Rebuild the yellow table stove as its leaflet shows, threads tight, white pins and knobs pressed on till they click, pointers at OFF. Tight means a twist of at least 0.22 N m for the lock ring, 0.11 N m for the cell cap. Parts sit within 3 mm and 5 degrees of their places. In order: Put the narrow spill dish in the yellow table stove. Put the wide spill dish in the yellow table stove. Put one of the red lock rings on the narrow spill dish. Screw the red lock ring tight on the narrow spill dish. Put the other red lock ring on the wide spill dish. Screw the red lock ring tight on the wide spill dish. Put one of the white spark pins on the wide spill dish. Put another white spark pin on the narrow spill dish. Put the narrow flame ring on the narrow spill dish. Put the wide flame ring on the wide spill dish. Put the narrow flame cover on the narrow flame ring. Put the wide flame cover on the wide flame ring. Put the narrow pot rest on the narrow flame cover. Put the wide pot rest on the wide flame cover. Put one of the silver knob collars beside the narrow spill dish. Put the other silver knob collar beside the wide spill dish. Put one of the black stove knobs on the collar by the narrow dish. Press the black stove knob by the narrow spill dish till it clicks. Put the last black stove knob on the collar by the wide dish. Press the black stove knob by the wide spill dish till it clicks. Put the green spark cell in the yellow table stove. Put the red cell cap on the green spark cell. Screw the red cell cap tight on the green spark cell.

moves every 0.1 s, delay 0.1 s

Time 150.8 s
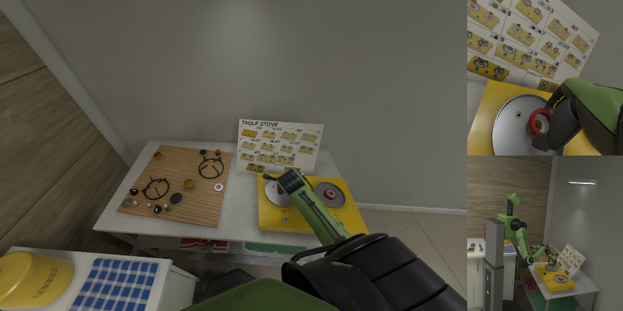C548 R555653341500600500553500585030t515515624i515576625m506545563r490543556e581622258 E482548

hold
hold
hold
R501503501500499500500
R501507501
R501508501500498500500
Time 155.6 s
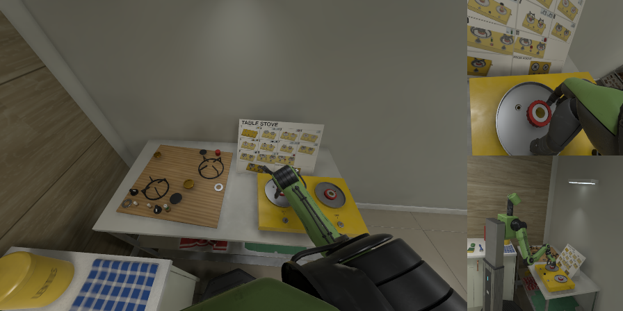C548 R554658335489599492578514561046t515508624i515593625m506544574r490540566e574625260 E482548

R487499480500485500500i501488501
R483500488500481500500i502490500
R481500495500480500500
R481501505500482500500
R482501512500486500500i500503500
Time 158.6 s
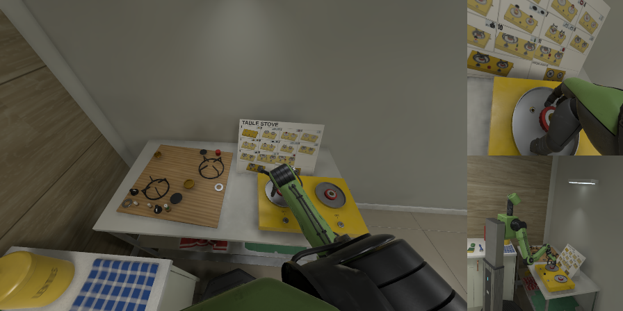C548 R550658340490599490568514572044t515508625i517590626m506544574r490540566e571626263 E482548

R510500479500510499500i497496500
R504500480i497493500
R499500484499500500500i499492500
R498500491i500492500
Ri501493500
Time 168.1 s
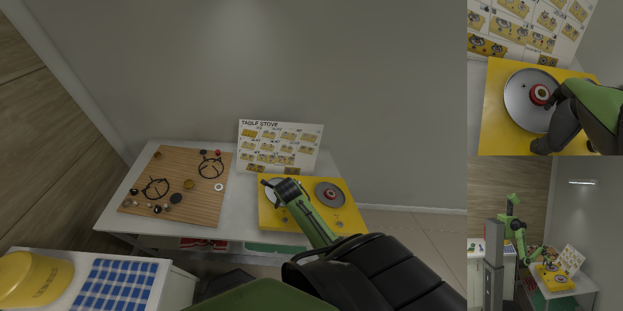C548 R550659327491599489566514574040t515508625i515582626m506544574r490540566e577625252 E482548

R493500499500493500500
R493500500500494500500i501504500
R493500501500494500500i501505500
R493500503500494500500
R493500503501495500500i500505499
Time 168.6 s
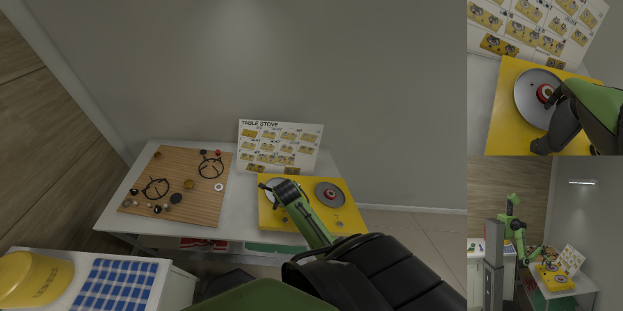C548 R547659326492599488557514581041t515508625i516584626m506544574r490540566e575626250 E482548

R494500504501496500500
R495501504500496500500
R495501505500497500500i500505500
R496500506500497500500
R497500506i500506500
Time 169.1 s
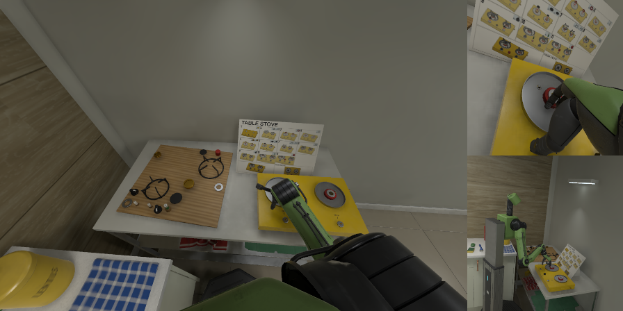C548 R545659328493599488551514585041t515508625i516585625m506544574r490540566e573627251 E482548

R497501506500498500500
R498501507i499507500
R499500507500499500500
R499500506
R500500506i499507499
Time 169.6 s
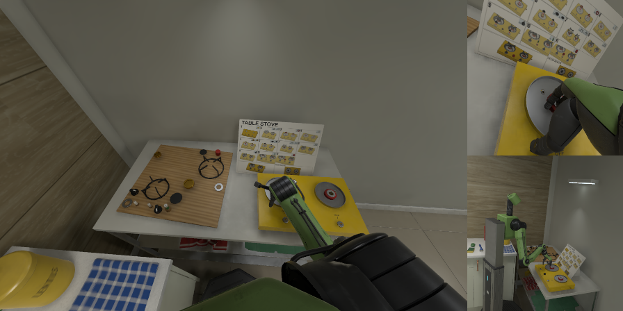C548 R543659331493599488548514587041t515508624i516584626m506544574r490540566e571628253 E482548

R501500506
R502500506i498505499
R502501506500501500500
R503501506500502500500
R503500506
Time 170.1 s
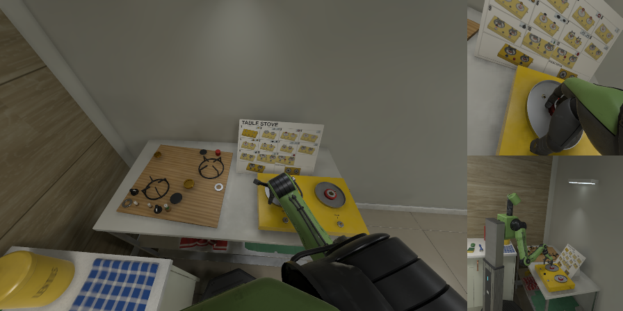C548 R543659334493599488548514587042t515508624i515587625m506544574r490540566e570628255 E482548

R503500506499502500500
Ri499502500
R502500501500501500500
Ri499501500
hold
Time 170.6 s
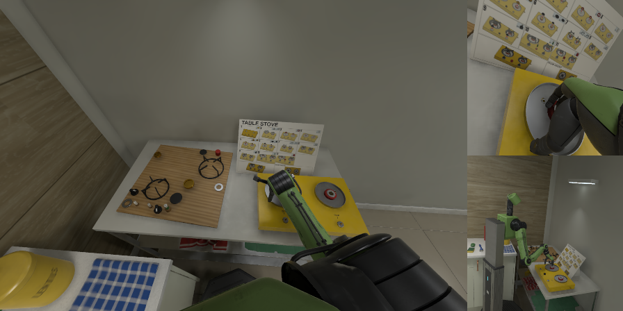C548 R543659336493599488550514586043t515508624i515588625m506544574r490540566e569628257 E482548

R501500500i499501500
R501499504498494497500i499500500
R501498509496487493500
R503499510496483491500
R505500507497483491500i501499500
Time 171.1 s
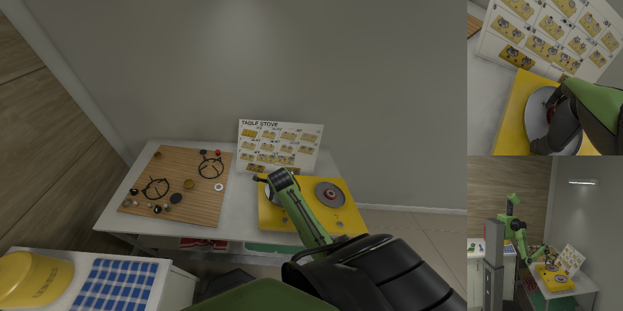C548 R544658338500599484540514591043t515508624i514588625m506544574r490540566e568628260 E482548

R511500506497485491500i501498500
R515500506498488491500
R516502504503490493500
R514504501507490496500
R512505498510490498500
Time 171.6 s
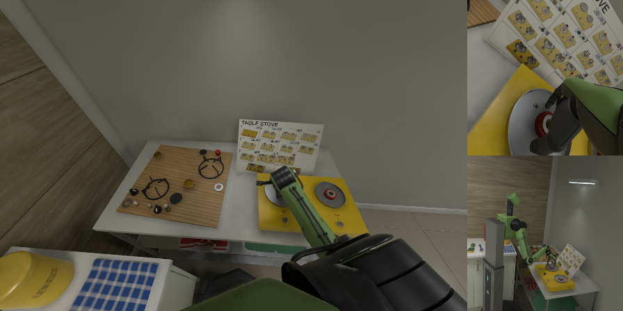C548 R551659341518597486520510598042t515508624i515586625m506544574r490540566e571627261 E482548

R511505498511490499500
R507503498507493500500
R503501499503497500500
hold
hold
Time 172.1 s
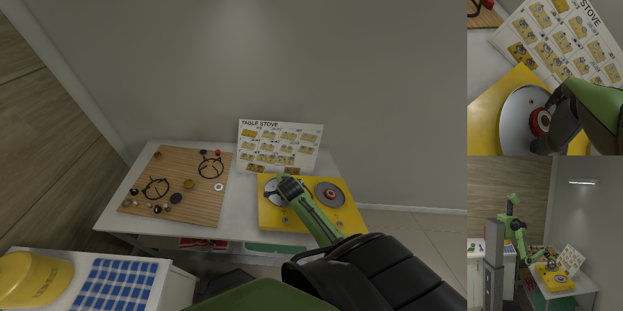C548 R554661341521598500508498600042t515508624i515586625m506544574r490540566e581623253 E482548

Rt500502500i500497500
R500500500t500511500i500489500
Ri500488500
Rt500510500i500489500
Rt500498500i500498500
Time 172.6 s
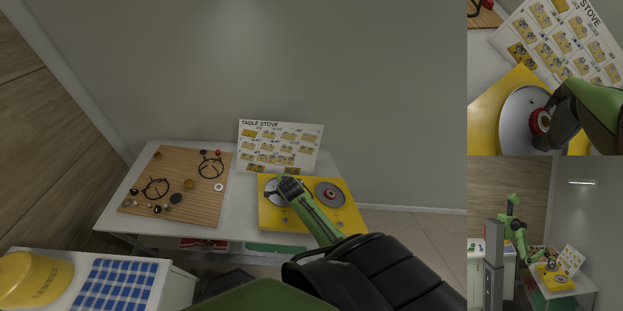C548 R554661341521598500508498600030t515516625i515579626m506544574r490540566e581623253 E482548

Rt501507499i502490498m500500498r500500499
Rt502518497i503480496m500500497r500500497
Rt502524495i503474494m500500497
Rm500500497r500500497
R500500499500504502500t502525494i503472493m500500497r500500497
R500500500500508504500m500500497
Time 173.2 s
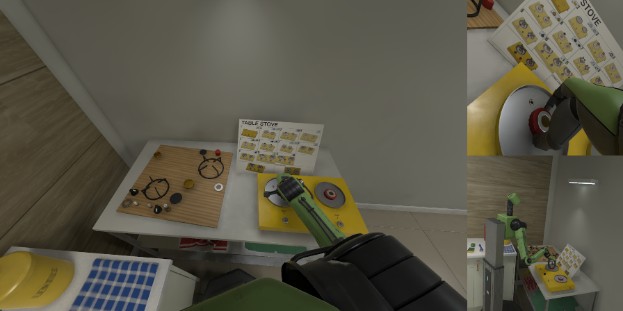C548 R554661341520598500508498600028t515517624i515577625m507544570r490541562e581623253 E482548

R501500500500511505500m500500497r500501497
R501500500501511506500m500500497r500501497
R501500499501511506500
R501500499501511506500t504525494m500500497r500501497
R501500499502511506500
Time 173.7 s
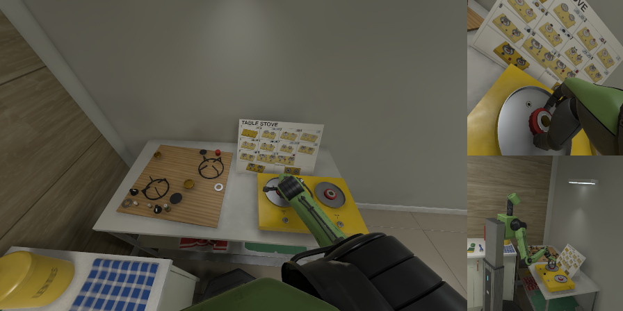C548 R555661341511599499527498596028t514517624i516577625m507544566r490542558e581623254 E482548

R501500499502511506500
R501500499502511506500t505525494i502472493m500501498r500501499
R501500499502510506500
R501500499502507504500
hold
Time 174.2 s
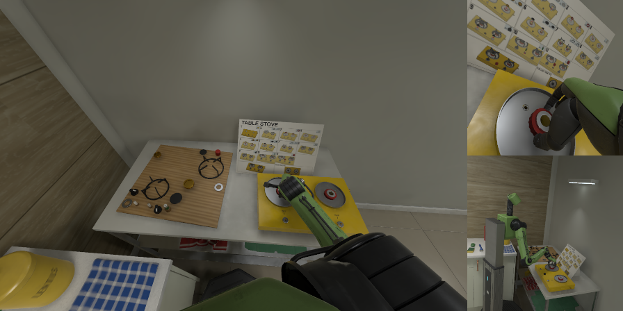C548 R555661341501600501543498590028t513517624i516577625m507545563r490543556e582622254 E482548

hold
Rt505520496i501477495
Rt502508499i500491499
Rt500499500i500501500
Rt500498500i501502500
Rt500497500i500503500
R500500499t500496500i500503500
